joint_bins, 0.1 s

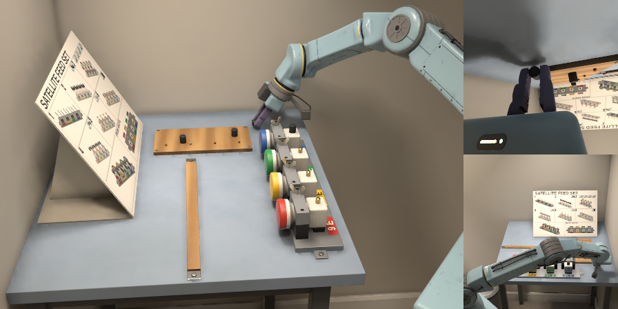R joints 33 68 26 58 -4 50 -86, 763 -188 21, 40 36 -84, -66 75 0, 15. Torso joints 512. Base. Camera -3 929 692, 53 -69 -49, -80 -61 -1

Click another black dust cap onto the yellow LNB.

128 120 127 129 128 136 131 0 128 128 128 128
